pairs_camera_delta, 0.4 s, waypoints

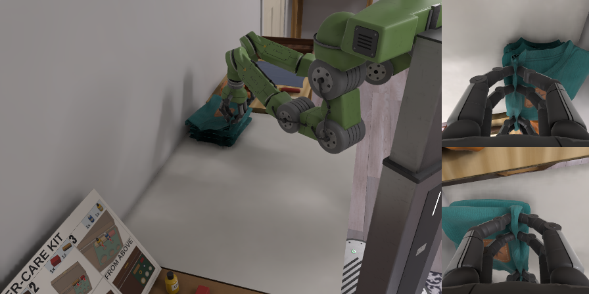R 99 -190 1697, -7 82 57, 91 29 -30, 4, tips 18 -11 145, 18 8 144, -18 8 144, -18 -7 144. L 45 -112 1577, -5 76 65, -91 -30 28, 0, tips 19 8 145, 18 -8 145, -18 -8 144, -18 8 144. Base. Camera 916, -5 -82 -57

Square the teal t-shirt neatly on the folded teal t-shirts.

R: position x=-2 y=-3 z=-2 rotation rx=+0.1 ry=-0.2 rz=+0.3 grip=-4 thumb thumb_x=+0 thumb_y=+30 thumb_z=-19 index index_x=+0 index_y=-40 index_z=-30 middle middle_x=+0 middle_y=-39 middle_z=-29 ring ring_x=+0 ring_y=+39 ring_z=-29 | L: position x=-5 y=-14 z=-7 rotation rx=+0.3 ry=-0.6 rz=+1.6 grip=-1 thumb thumb_x=-1 thumb_y=-29 thumb_z=-20 index index_x=+0 index_y=+41 index_z=-31 middle middle_x=+0 middle_y=+40 middle_z=-30 ring ring_x=+0 ring_y=-40 ring_z=-31 | base forward=+0 left=+0 turn_left=+0.0
